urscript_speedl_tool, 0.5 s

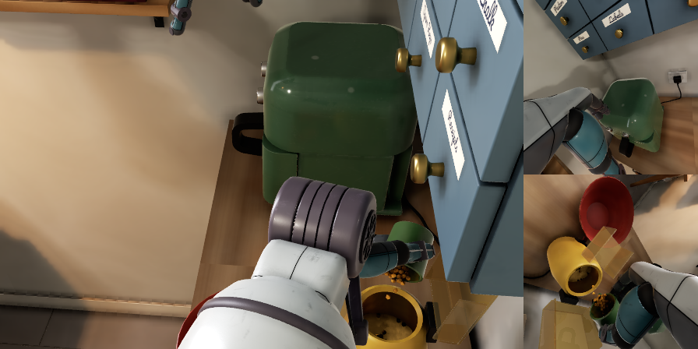R 171 590 475, 83 44 35, -56 66 50, 49, tips 21 24 153, 29 95 154, 5 91 154. L -74 428 821, 0 100 0, -77 0 -64, 119, tips 21 13 152, 30 -130 154, 6 -130 154. Camera 879, -1 69 73, 100 1 0

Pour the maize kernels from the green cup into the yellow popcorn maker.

speedl(in_tool([0.006, -0.001, -0.005, -0.02, -0.09, 0.15]), a=5) # right
rq_move(182) # right
set_thumb([0.000, 0.000, 0.000]) # right
set_index([0.000, 0.000, 0.000]) # right
set_middle([0.000, 0.000, 0.000]) # right
speedl(in_tool([0.000, 0.000, 0.000, 0.00, 0.00, 0.00]), a=5) # left
rq_move(0) # left
set_thumb([0.000, 0.000, 0.000]) # left
set_index([0.000, 0.000, 0.000]) # left
set_middle([0.000, 0.000, 0.000]) # left
